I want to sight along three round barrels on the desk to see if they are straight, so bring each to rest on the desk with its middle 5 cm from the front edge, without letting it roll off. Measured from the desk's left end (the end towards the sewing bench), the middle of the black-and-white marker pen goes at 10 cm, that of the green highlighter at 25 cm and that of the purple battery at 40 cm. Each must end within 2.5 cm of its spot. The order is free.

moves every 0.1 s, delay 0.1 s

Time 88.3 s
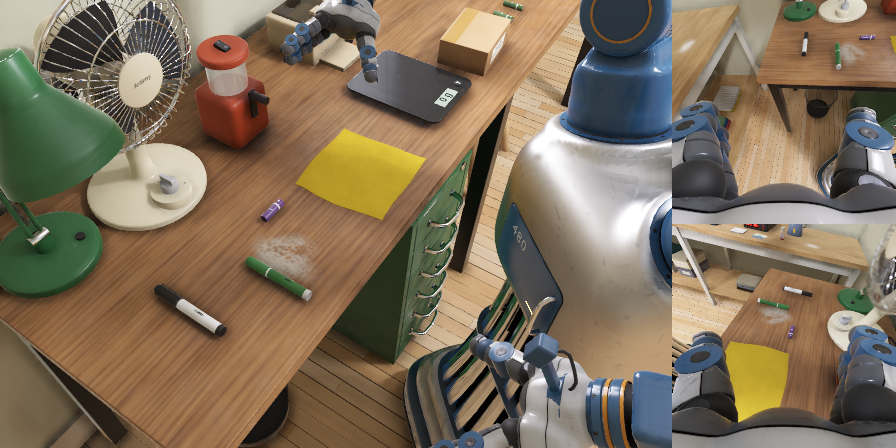C549 R498638456464539415407494536114t500428616i515570617m485570617e559554485 L533639310420552530540510591115t500572616i515429617m485429617e599537293

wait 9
R500500499
R497504495503501498500t500505500i500494500m500494500
R493509490507502496500t500511500i500488500m500488500
R487516481513503492500t500511500
R482522473519504489500t500510499i500490499m500490499
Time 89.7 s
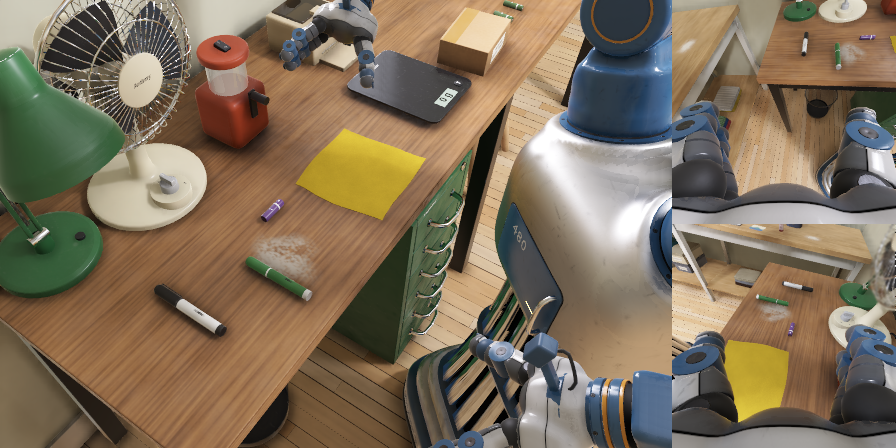C549 R496642453465547419408495538105t500435617i515563618m485563618e556552482 L533639310420552530540510591115t500572616i515429617m485429617e599537293

R479526469522505487500t500510499i500490499m500490499
R478527468522505487500t500511500i500489500m500489500
R478528468522505487500t500511499i500488498m500488498
R478528468523506487500t500512497i500488496m500488496
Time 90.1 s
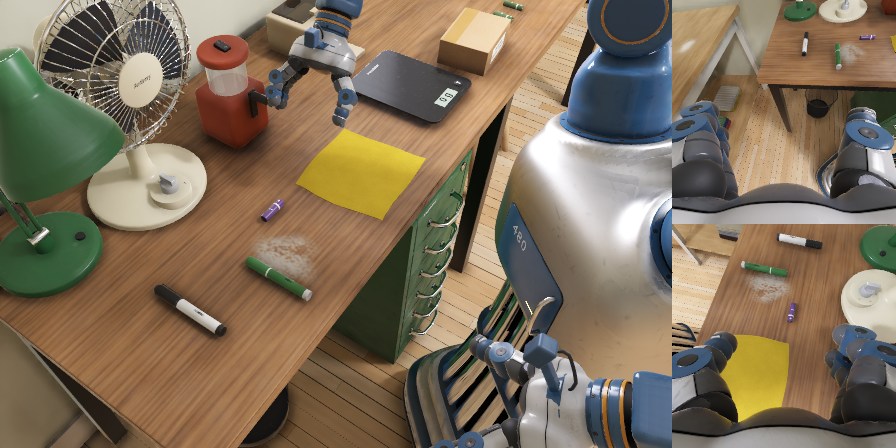C549 R487653439472576442410500543082t500446616i515552617m485552617e545549467 L533639310420552530540510591115t500572616i515429617m485429617e599537293

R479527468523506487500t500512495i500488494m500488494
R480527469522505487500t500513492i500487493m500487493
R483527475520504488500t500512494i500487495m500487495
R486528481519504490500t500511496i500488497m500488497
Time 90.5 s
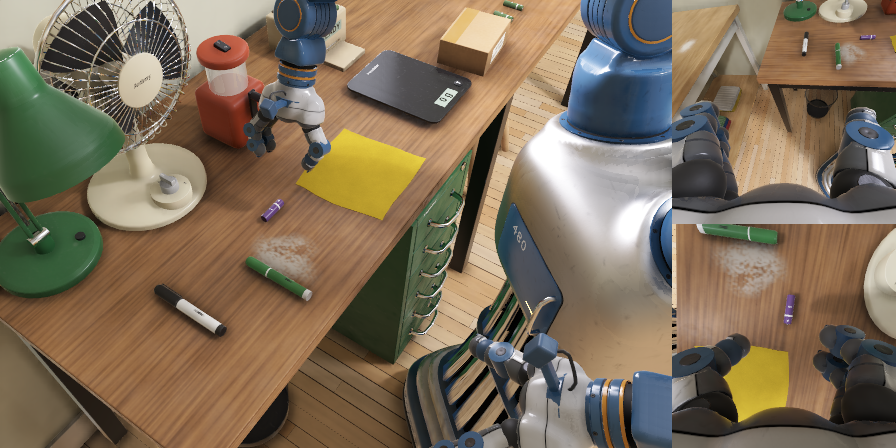C549 R477666425486595472414502551054t500460611i515537611m485537611e531554435 L533639310420552530540510591115t500572616i515429617m485429617e599537293

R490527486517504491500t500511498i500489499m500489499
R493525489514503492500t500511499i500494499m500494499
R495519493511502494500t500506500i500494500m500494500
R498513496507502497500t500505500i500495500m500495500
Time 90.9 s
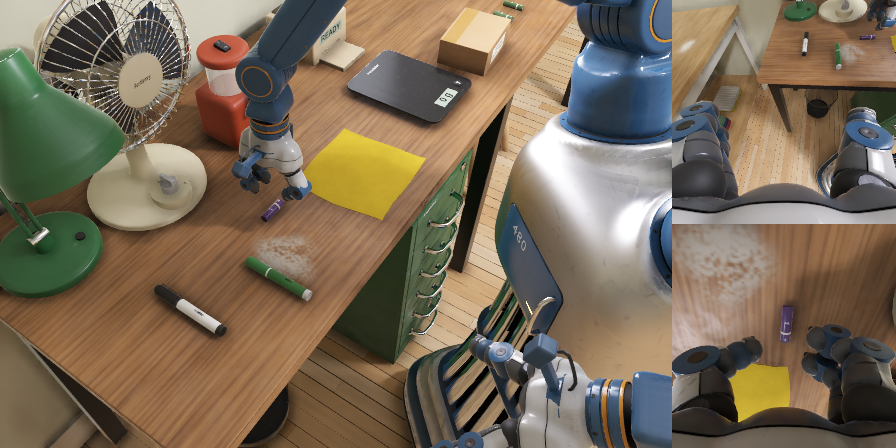C549 R473677418498600496417501555032t500472608i515527610m485527610e525567413 L533639310420552530540510591115t500572616i515429617m485429617e599537293

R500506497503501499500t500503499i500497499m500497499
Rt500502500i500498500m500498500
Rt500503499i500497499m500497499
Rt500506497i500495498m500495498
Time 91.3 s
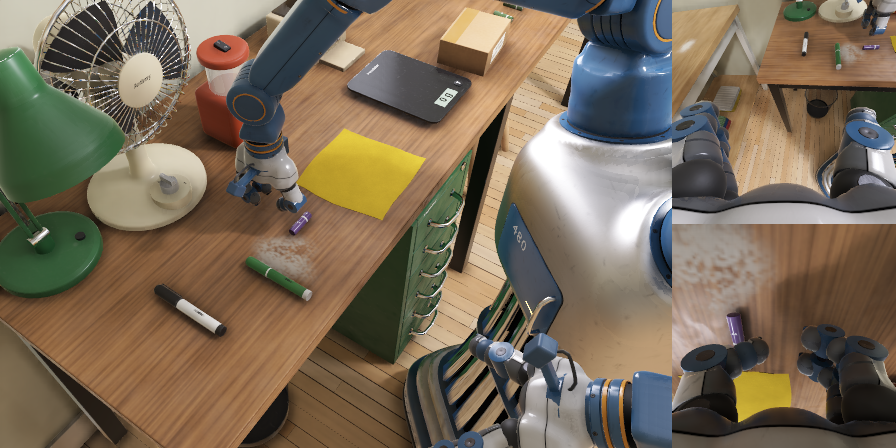C549 R472680418500600500417500556025t500475608i515524609m485524609e525569410 L533639310420552530540510591115t500572616i515429617m485429617e599537293

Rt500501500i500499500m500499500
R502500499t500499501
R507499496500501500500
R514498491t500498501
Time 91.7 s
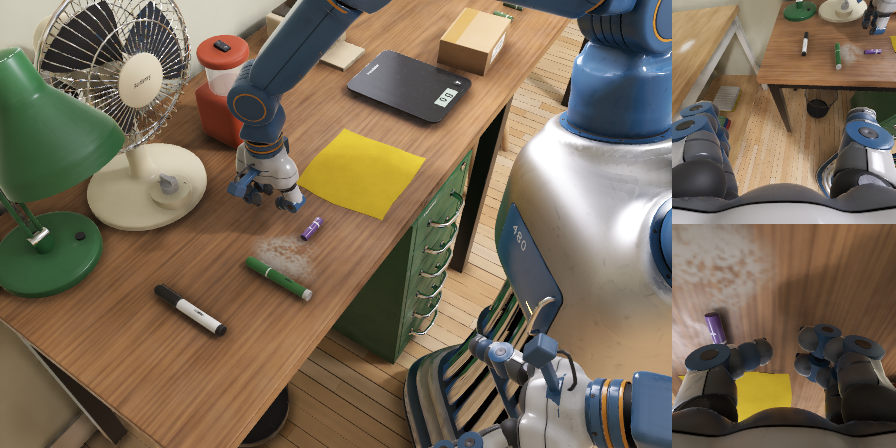C549 R473680417500600500417500556021t500477607i515522609m485522609e526568410 L533639310420552530540510591115t500572616i515429617m485429617e599537293

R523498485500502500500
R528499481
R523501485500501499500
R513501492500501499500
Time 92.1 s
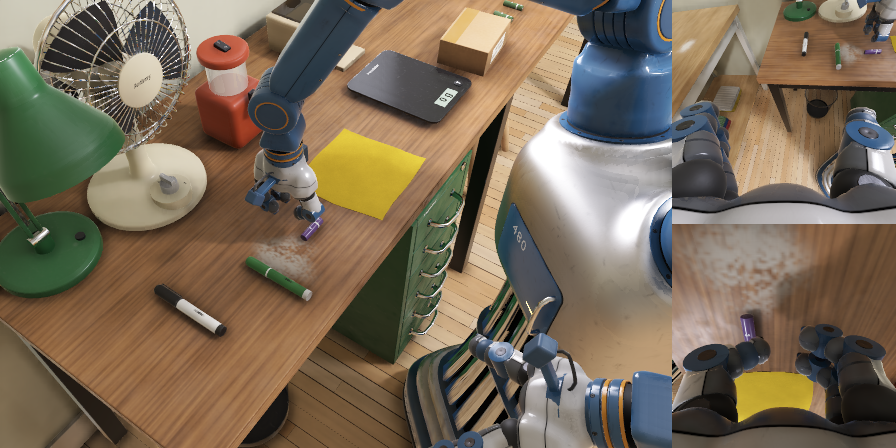C549 R483680410500600500419500558023t500476608i515522609m485522609e529563405 L533639310420552530540510591115t500572616i515429617m485429617e599537293

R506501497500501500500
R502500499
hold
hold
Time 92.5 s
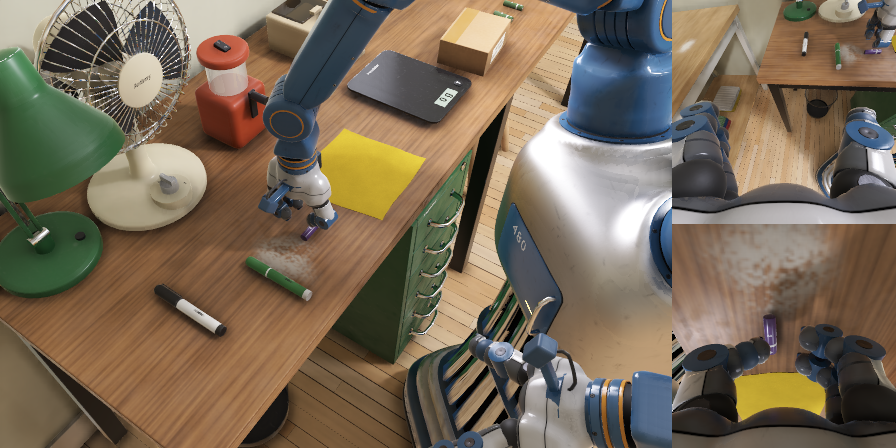C549 R486680409500600500419500559023t500476608i515522609m485522609e530562404 L533639310420552530540510591115t500572616i515429617m485429617e599537293

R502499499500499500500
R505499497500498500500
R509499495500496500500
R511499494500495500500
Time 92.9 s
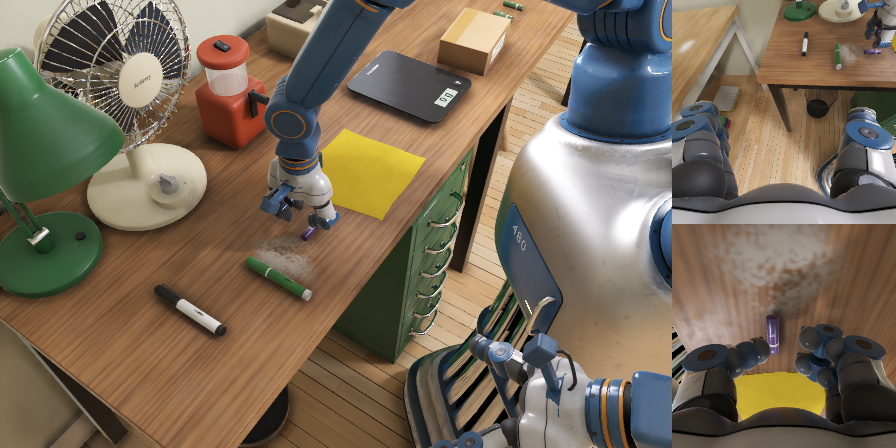C549 R487680408500600500418500557023t500476608i515522609m485522609e531561404 L533639310420552530540510591115t500572616i515429617m485429617e599537293

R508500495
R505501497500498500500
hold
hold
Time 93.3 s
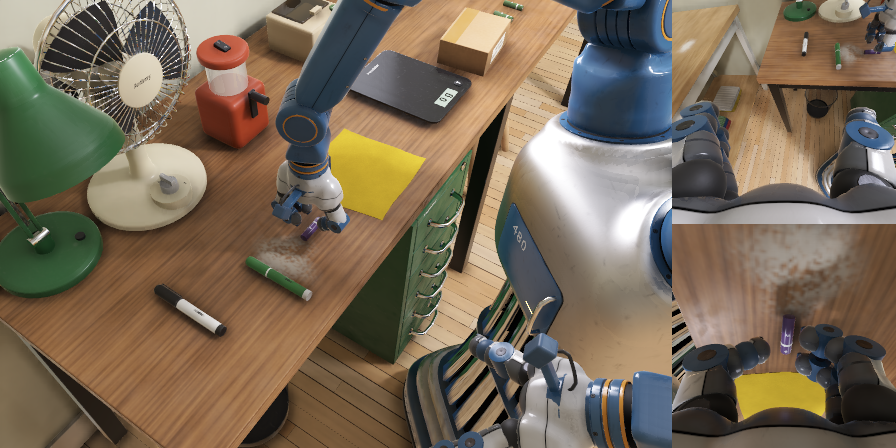C549 R490680406500600500415500553023t500476608i515522609m485522609e532560403 L533639310420552530540510591115t500572616i515429617m485429617e599537293

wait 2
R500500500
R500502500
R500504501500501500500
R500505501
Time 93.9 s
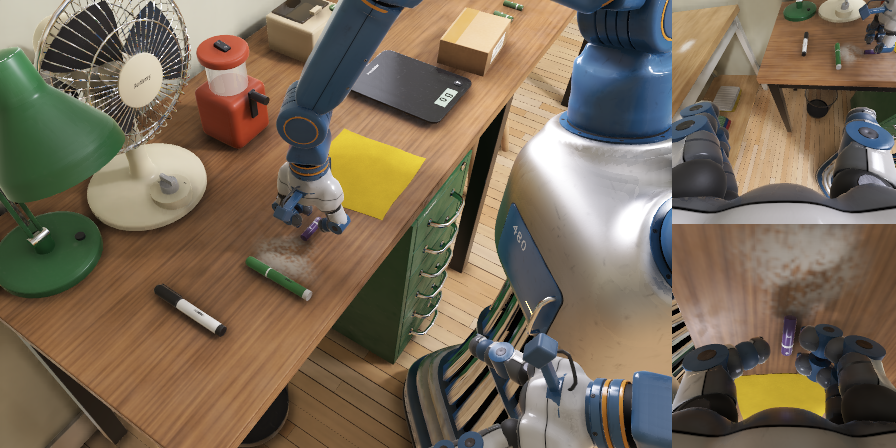C549 R490681406500600500416500554023t500476608i515522609m485522609e531561403 L533639310420552530540510591115t500572616i515429617m485429617e599537293

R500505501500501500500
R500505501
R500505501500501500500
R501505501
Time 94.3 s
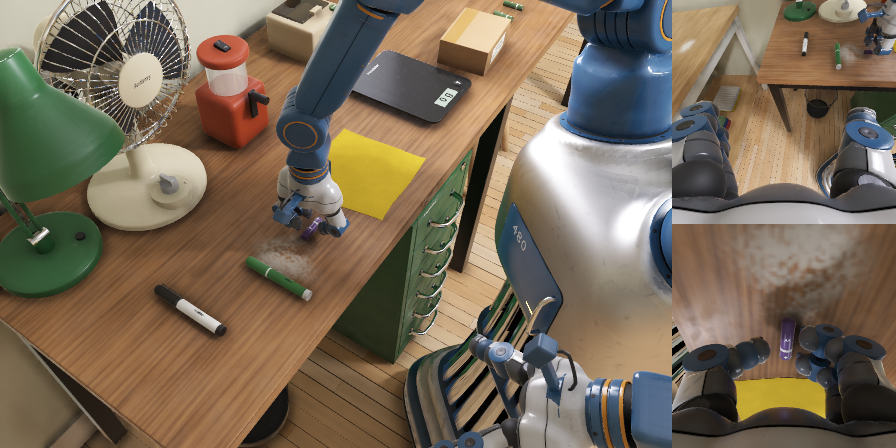C549 R490683407500600500416500555023t500476608i515522609m485522609e530563404 L533639310420552530540510591115t500572616i515429617m485429617e599537293

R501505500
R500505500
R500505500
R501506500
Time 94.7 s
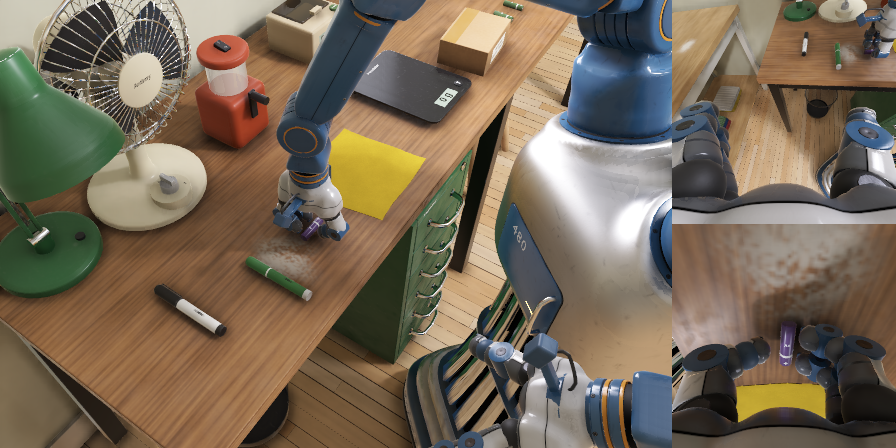C549 R490686407500600500417500555023t500476608i515522609m485522609e529565404 L533639310420552530540510591115t500572616i515429617m485429617e599537293

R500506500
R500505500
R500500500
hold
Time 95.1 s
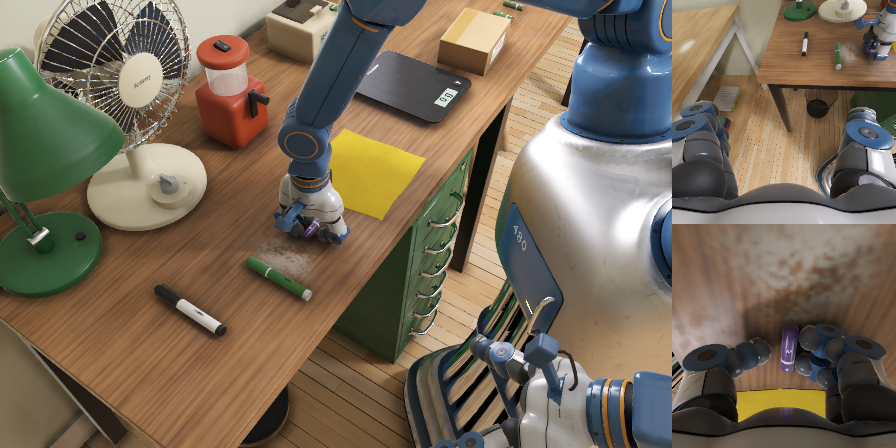C549 R490687407500600500416500555023t500476607i515522609m485522609e528566404 L533639310420552530540510591115t500572616i515429617m485429617e599537293

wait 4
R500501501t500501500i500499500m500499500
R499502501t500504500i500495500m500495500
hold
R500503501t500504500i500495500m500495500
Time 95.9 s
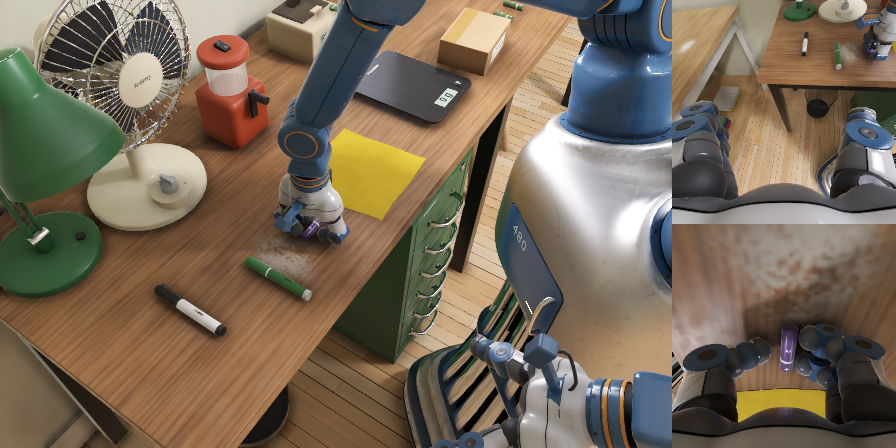C549 R490687407500600500416500555020t500478607i515521609m485521609e528566404 L533639310420552530540510591115t500572616i515429617m485429617e599537293

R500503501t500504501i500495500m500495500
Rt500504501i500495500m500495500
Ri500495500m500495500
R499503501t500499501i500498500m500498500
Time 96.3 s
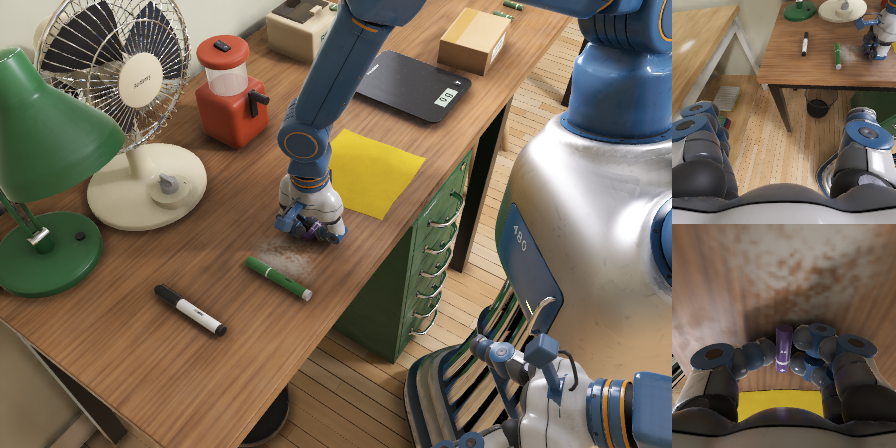C549 R490687407500600500416500555010t500483607i515516610m485516610e528566404 L533639310420552530540510591115t500572616i515429617m485429617e599537293

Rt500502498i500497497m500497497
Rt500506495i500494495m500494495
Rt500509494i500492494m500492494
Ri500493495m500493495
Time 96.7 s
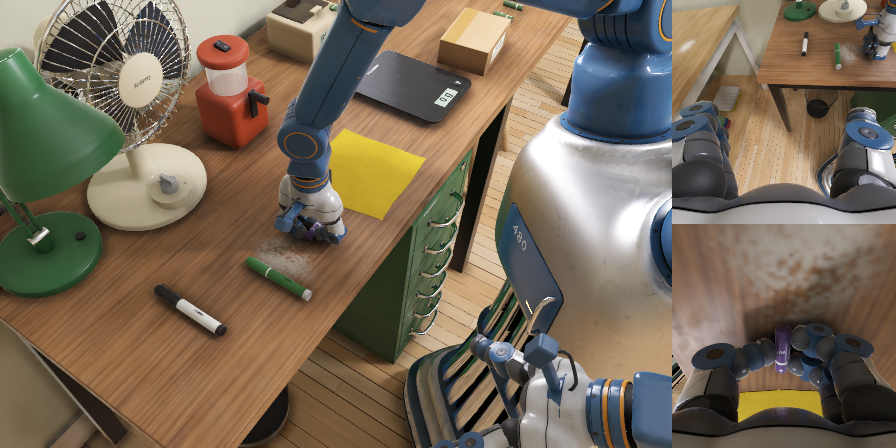C549 R490688407500600500416500555008t500483606i515514608m485514608e528566404 L533639310420552530540510591115t500572616i515429617m485429617e599537293

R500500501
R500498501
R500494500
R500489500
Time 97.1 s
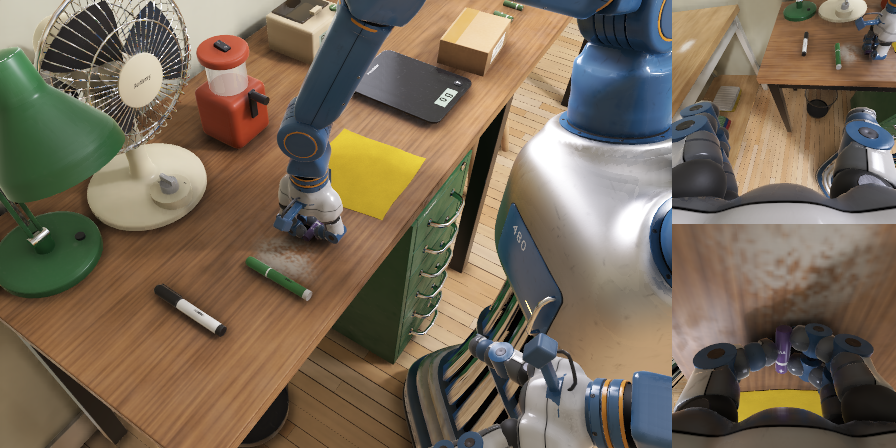C549 R490687407500600500417500555008t500483606i515514608m485514608e529565404 L533639310420552530540510591115t500572616i515429617m485429617e599537293

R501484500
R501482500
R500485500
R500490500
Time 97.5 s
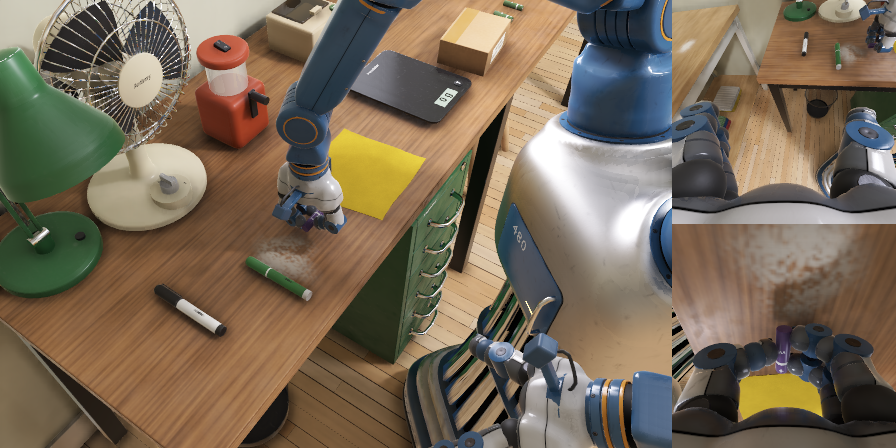C549 R490680407500600500417500555008t500483606i515514608m485514608e531560404 L533639310420552530540510591115t500572616i515429617m485429617e599537293

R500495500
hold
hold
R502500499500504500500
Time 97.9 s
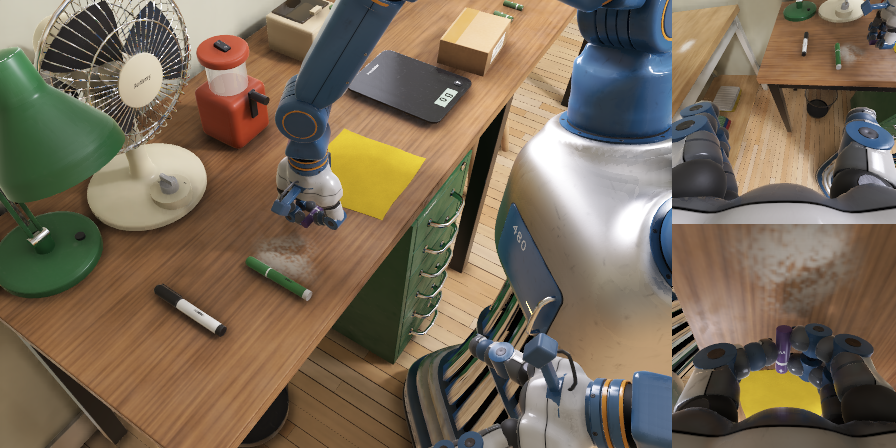C549 R490679407500600500417500555008t500483606i515514608m485514608e532559404 L533639310420552530540510591115t500572616i515429617m485429617e599537293

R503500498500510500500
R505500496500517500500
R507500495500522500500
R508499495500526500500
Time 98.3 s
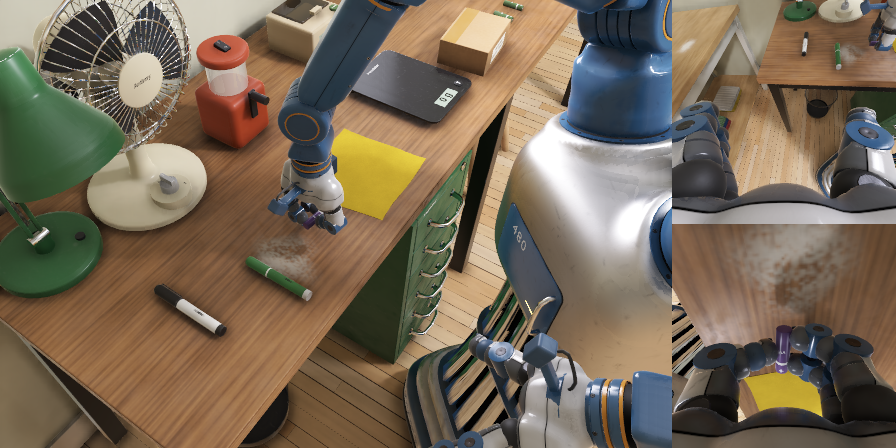C549 R492679406500600500432500573008t500483606i515514608m485514608e533559401 L533639310420552530540510591115t500572616i515429617m485429617e599537293

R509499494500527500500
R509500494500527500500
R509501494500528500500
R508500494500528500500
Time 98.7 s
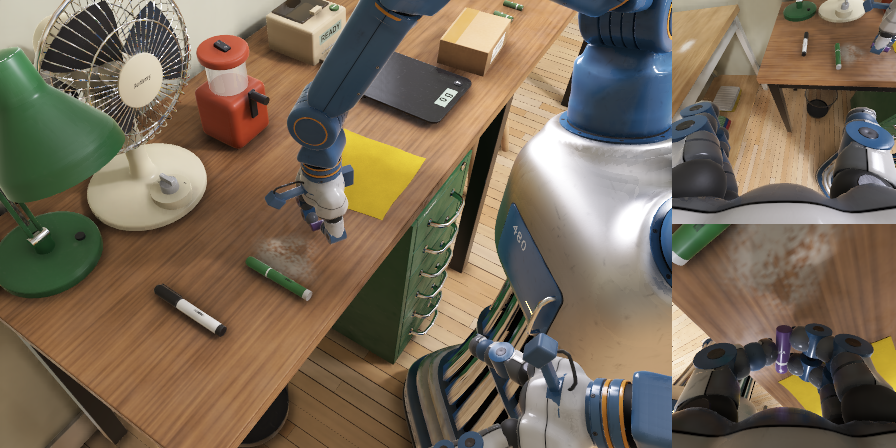C549 R496679403500600500469500595008t500483606i515514608m485514608e536559395 L533639310420552530540510591115t500572616i515429617m485429617e599537293

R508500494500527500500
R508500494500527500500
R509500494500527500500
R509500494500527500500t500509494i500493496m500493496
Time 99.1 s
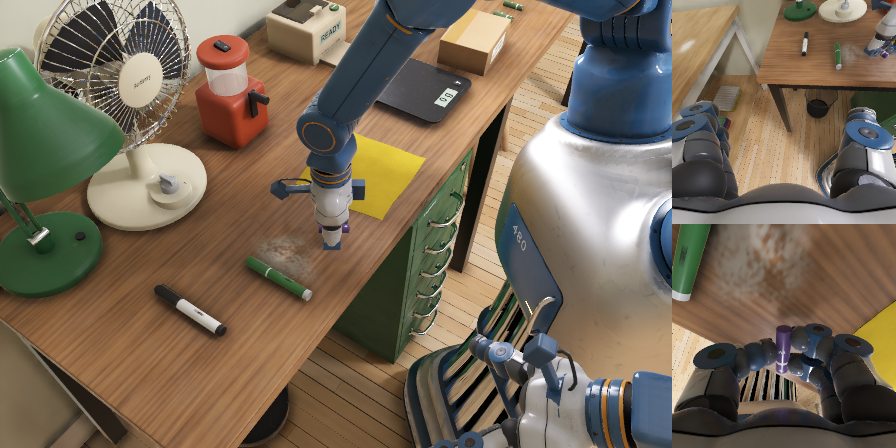C549 R499679400500600500511500599008t500483606i515514608m485514608e540559389 L533639310420552530540510591115t500572616i515429617m485429617e599537293

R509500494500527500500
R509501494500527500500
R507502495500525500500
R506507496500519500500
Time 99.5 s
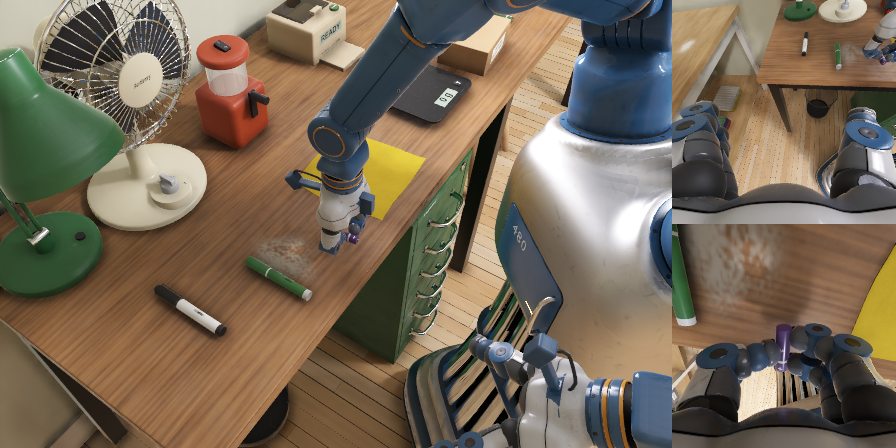C549 R503679398500600500550500586005t500486605i515514609m485514609e543560384 L533639310420552530540510591115t500572616i515429617m485429617e599537293

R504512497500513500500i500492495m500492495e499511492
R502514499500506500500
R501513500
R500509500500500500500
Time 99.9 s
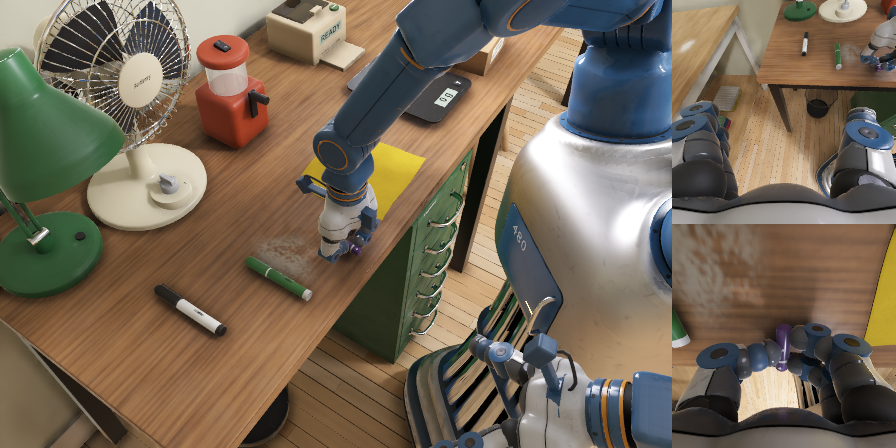C549 R504685397500600500560500580004t500486605i515513609m485513609e541565382 L533639310420552530540510591115t500572616i515429617m485429617e599537293

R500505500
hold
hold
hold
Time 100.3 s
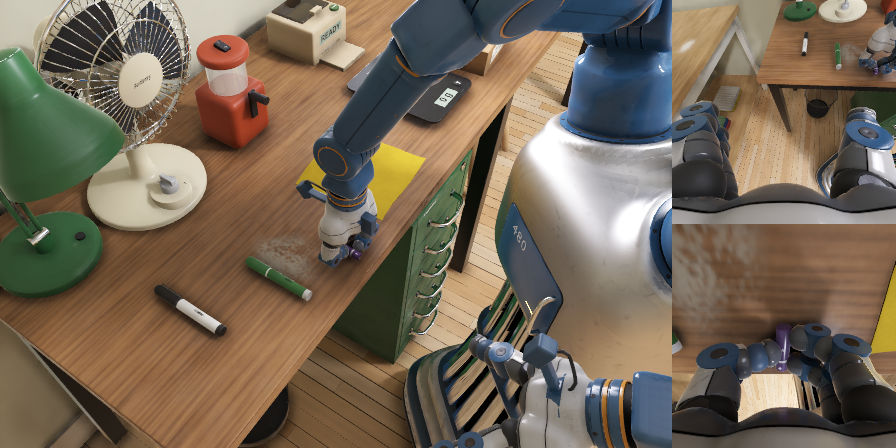C549 R504687397500600500560500580004t500486605i515513609m485513609e541566382 L533639310420552530540510591115t500572616i515429617m485429617e599537293

R500499500t500503498i500496497m500496497
R500498500t500499500i500499500m500499500
R500498500i500501500m500501500
R500498500t500499500i500502500m500502500
Rt500498500i500503500m500503500
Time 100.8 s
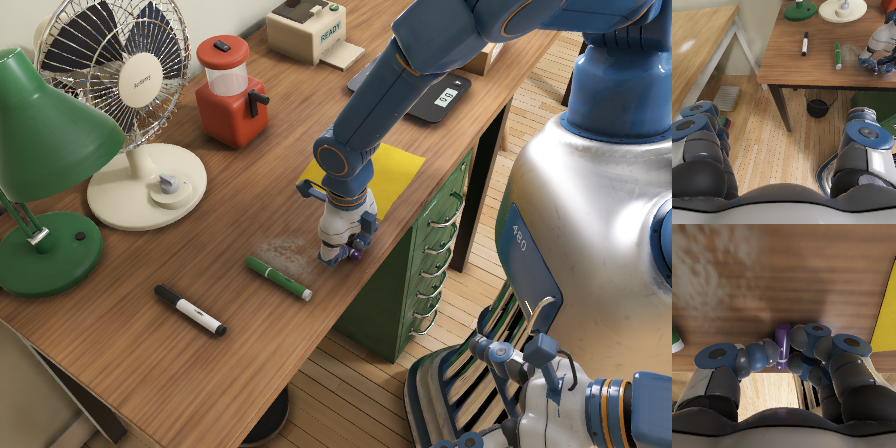C549 R504686397500600500560500580007t500484606i515514610m485514610e541566382 L533639310420552530540510591115t500572616i515429617m485429617e599537293

Rt500497500i500503500m500503500
Rt500493501i500508500m500508500
hold
Rt500495502
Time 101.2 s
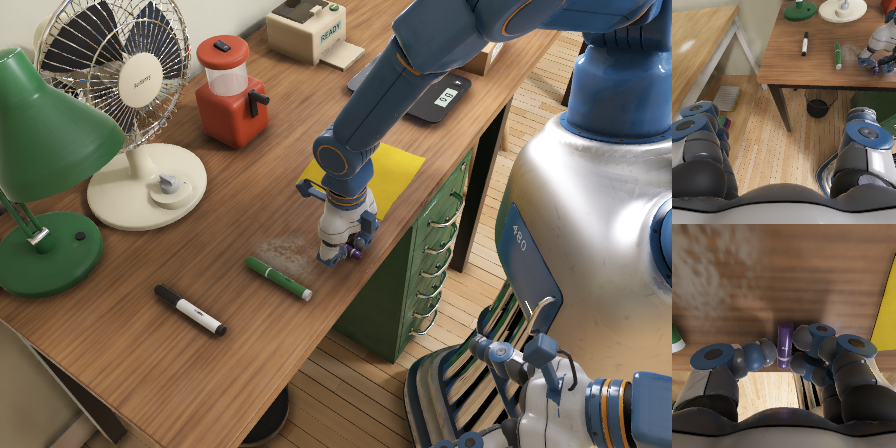C549 R504686397500600500560500580017t500480606i515519609m485519609e541565382 L533639310420552530540510591115t500572616i515429617m485429617e599537293

Rt500497501
Rt500498501
hold
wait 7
R501495500t500497500i500503500m500503500 L496502506499501500500t500498500i500503500m500503500
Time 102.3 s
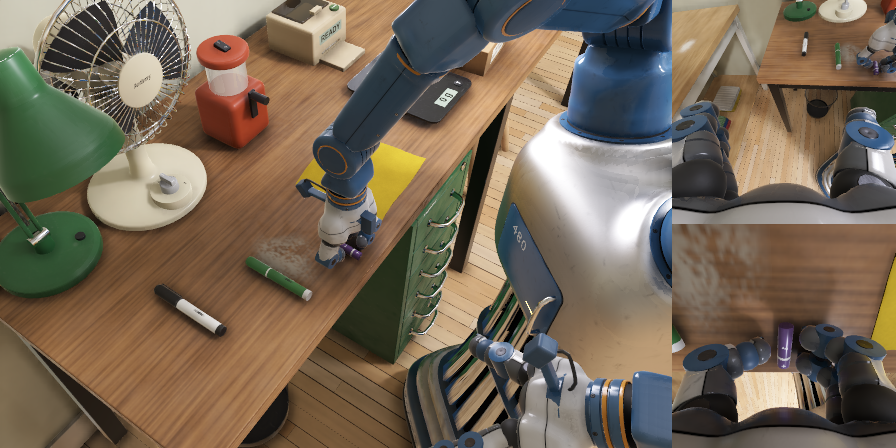C549 R504686397500600500560500580023t500476608i515523609m485523609e541565382 L533639310420552530540510591115t500572616i515429617m485429617e599537293

R501489501t500491500i500508500m500508500 L490505514t500492500i500509500m500509500
R500481503499500502500t500487501i500513501m500513501 L482509524498502500500t500488500i500512500m500512500
R499474506498500504500 L476512533497504500500t500489500i500511500m500511500
R497470514497500509500 L472514538496504500500t500489499i500511499m500511499
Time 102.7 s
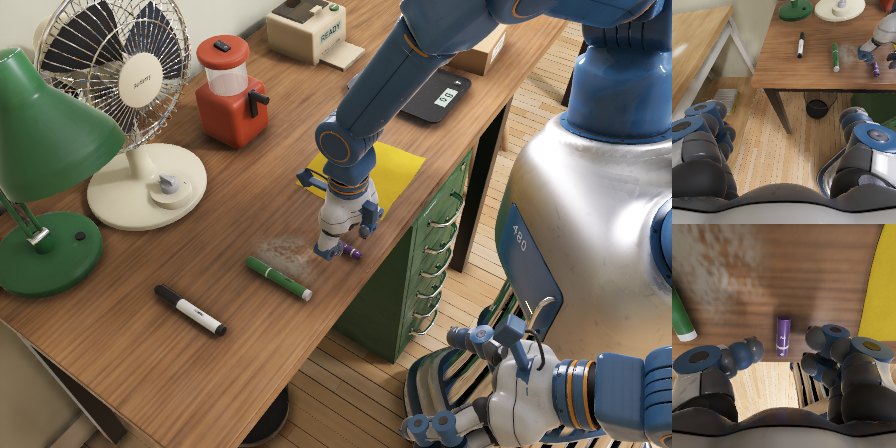C549 R504678398497600498560503580042t500467608i515532610m485532610e544558384 L526643320421553531544513589099t500562616i515440618m485440618e589541292

R496470521495500514500i500504500m500504500 L472514538496504500500t500489500i500511500m500511500
R498478519496500512500 L480510529497503501500t500489500i500511500m500511500
R500488514498500508500 L489505517498502501500t500488498i500512497m500512497
R502494508498500505500 L493504510499501500500t500489496i500512495m500512495
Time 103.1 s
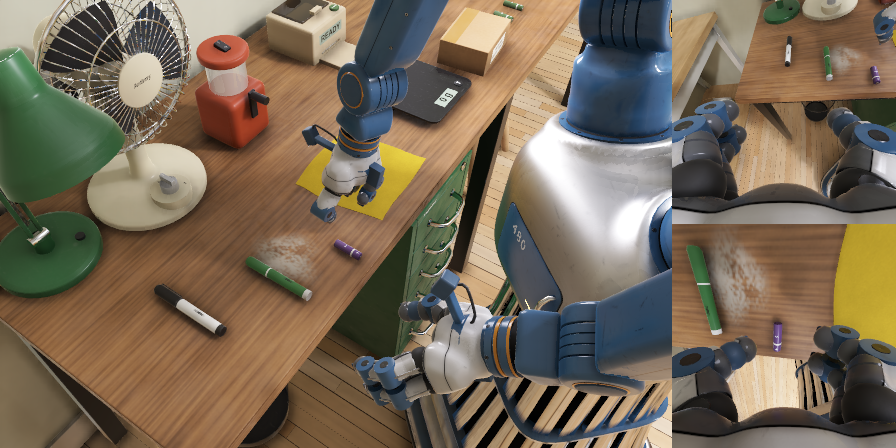C549 R503668406480598493558518579049t500463608i515535610m485535610e543543409 L516647333422554533548517586076t500550616i515452617m485452617e576546295

R500490509498500505500 L493504510499501500500t500488493i500512493m500512493
R498488511498500506500 L492503512499501500500t500488493i500512494m500512494
R497488511498500507500 L492503511499501500500t500489495i500512496m500512496
R498490508498500507500 L492504509499501500500t500489497i500512498m500512498
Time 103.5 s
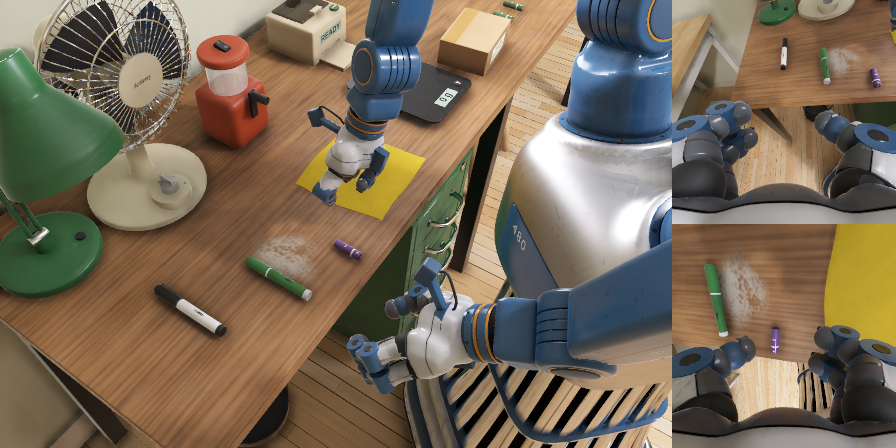C549 R502664411471595490557525578049t500463608i515536610m485536610e541541437 L512649337423554533549519585049t500537609i515465611m485465611e571548297

R498486512496500509500 L488506515499502500500t500493499i500505499m500505499
R496478522494500515500 L481509526498503500500t500495498i500504498m500504498
R495473529494500519500 L476512534496503500500t500497499i500503499m500503499
R495470530493500520500 L473514537496504501500t500497499
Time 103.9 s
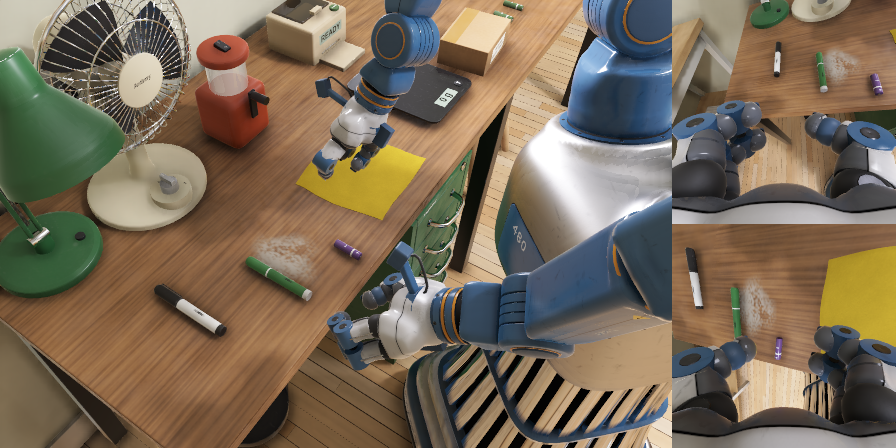C549 R500655419452586484549542576049t500463609i515536610m485536610e549541459 L504653348424555534553521582035t500530607i515472609m485472609e561552303

R496471528493500519500 L471515538496504501500t500493497i500506498m500506498
R497478521495500515500 L471515540496504500500t500499500i500500501m500500501e471514536
R499487513496500509500 L471514541496504500500t500496498i500504499m500504499e474514538
R500495506498500504500 L471515539496504500500t500502502i500499501m500499501e478516536
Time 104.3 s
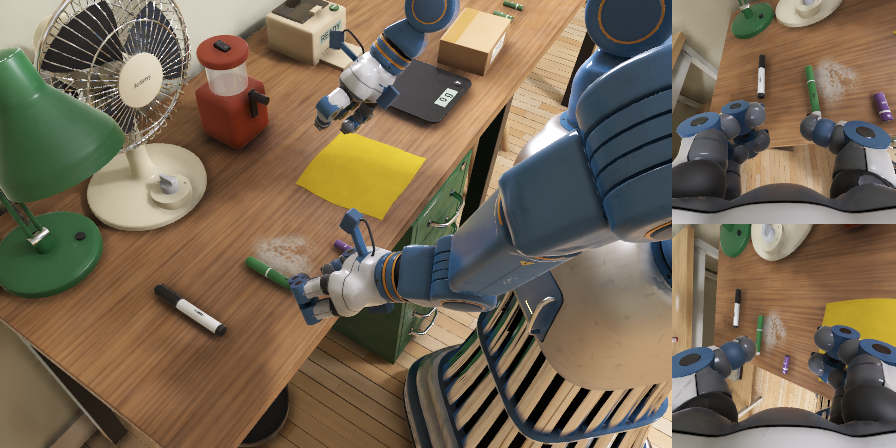C549 R499645429434572478538558572049t500463609i515536610m485536610e561540472 L491660366426557536558526577029t500526606i515475609m485475609e548559318

R500499502 L472517536496504500500t500498500i500502499m500502499e480519534
L477520530497504500500t500502502i500499501m500499501e483521528
R500500500 L483523523497503500500t500500501
L488526516497503501500t500501501
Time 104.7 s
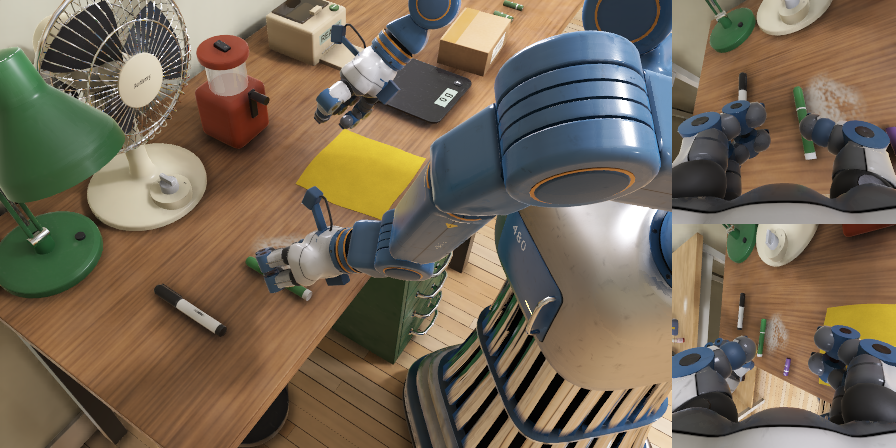C549 R499645429433571477538558572049t500463609i515536610m485536610e561540473 L480670379428559537562530572029t500526607i515475609m485475609e540569331

L492526511498503501500
L495520507
L497512504499501500500
L499505502
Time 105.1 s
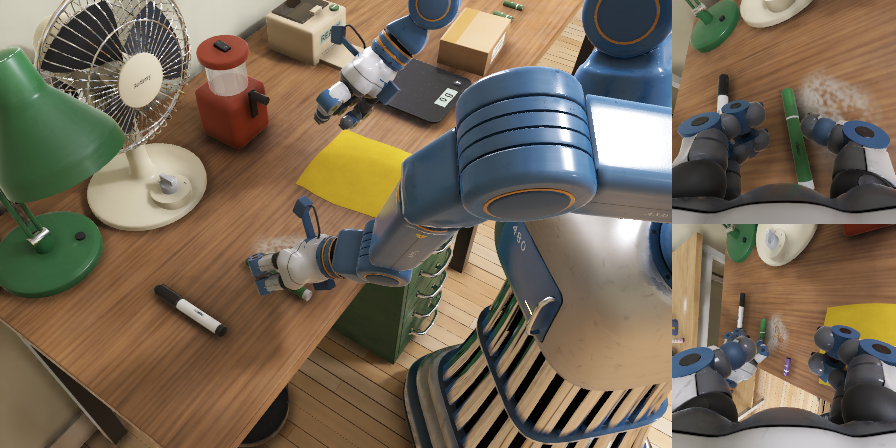C549 R499645429433571477538558572049t500463609i515536610m485536610e561540473 L477679383429559538564532570029t500526608i515475609m485475609e536577335

hold
hold
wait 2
L500501500
L499503501
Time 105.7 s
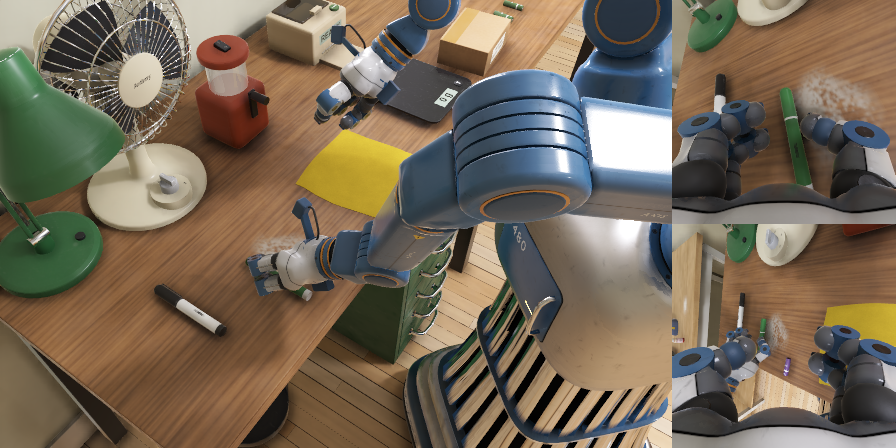C549 R499645429433571477538558572049t500463609i515536610m485536610e561540473 L477679383429560538564533569029t500526608i515475609m485475609e536578335

L498504502
L497504502
L497504501
L498504501
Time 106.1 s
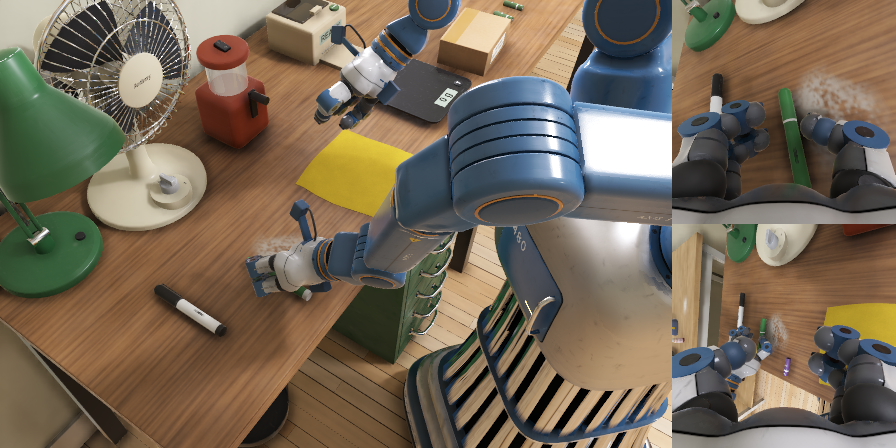C549 R499645429433571477538558572049t500463609i515536610m485536610e561540473 L476681384429560538564533569029t500526608i515475609m485475609e535580335

L499504501
L499504501
L499505500
L500505500
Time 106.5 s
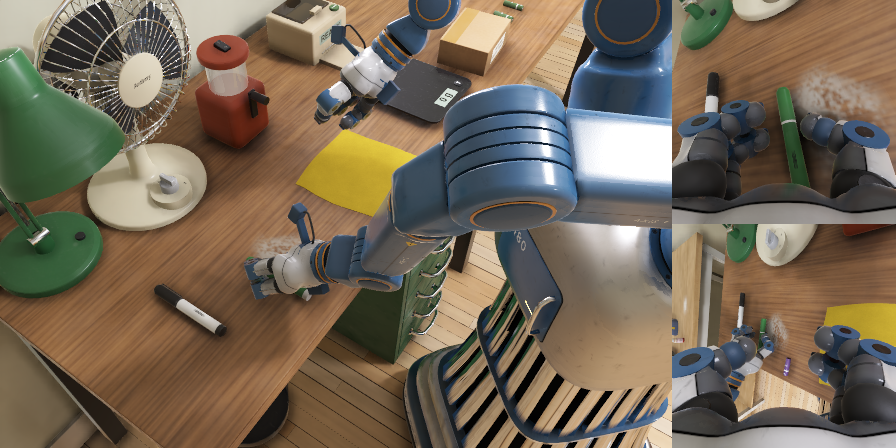C549 R499645429433571477538558572049t500463609i515536610m485536610e561540473 L475683384429560538564533569029t500526608i515475609m485475609e535582336

L501505500
L501505500
L500505500
L500499500
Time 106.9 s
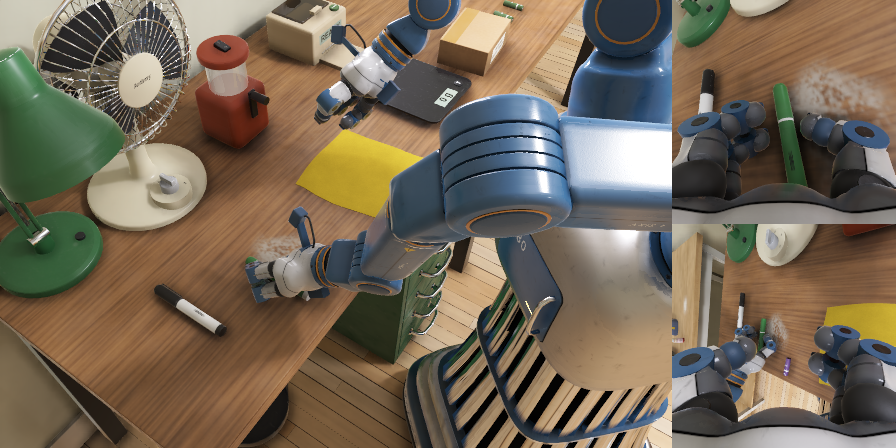C549 R499645429433571477538558572049t500463609i515536610m485536610e561540473 L475685384429559538564533569029t500526607i515475609m485475609e534584336

L500499499
hold
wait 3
L500502500t500498500i500503500m500503500
L500503500t500495500i500505500m500505500
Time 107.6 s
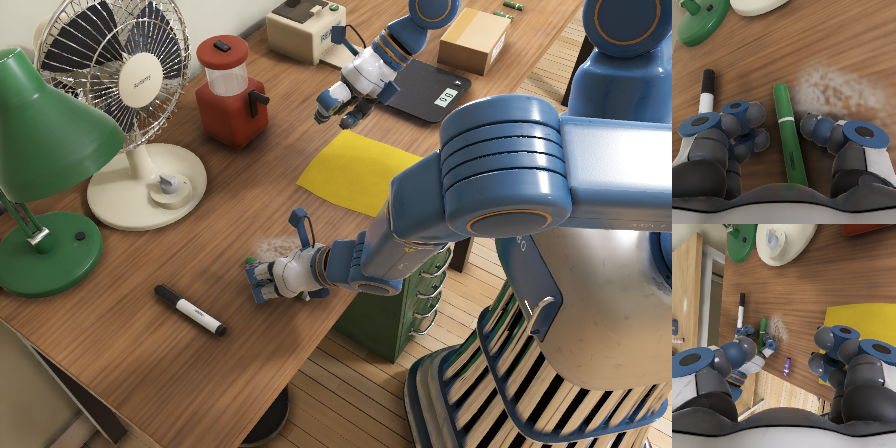C549 R499645429433571477538558572049t500463609i515536610m485536610e561540473 L475685384429559538564533569029t500526608i515475609m485475609e534584336

L500505499499500500500i500505500m500505500
L500506499t500496501i500505500m500505500
Lt500496501i500505500m500505500
Lt500497501i500505500m500505500
